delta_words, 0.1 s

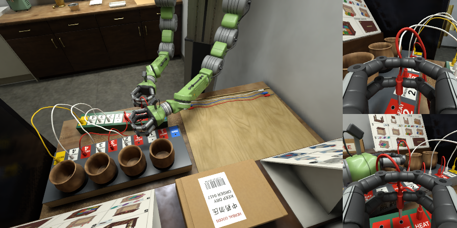R -160 521 523, -16 3 -99, -99 -1 16, 0, tips 19 -5 129, 18 5 129, -18 11 128, -18 -11 128. L -184 522 395, -85 6 -53, -53 1 85, 0, tips 19 5 129, 18 -5 129, -18 -11 129, -18 10 128. Base. Camera 1544, -3 75 66, 100 4 0

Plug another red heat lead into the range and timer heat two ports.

R left 1 open 1t500522481i500468469m500467472r500532473 L left 1 near 1t500478481i500532468m500533471r500468472 B500500500
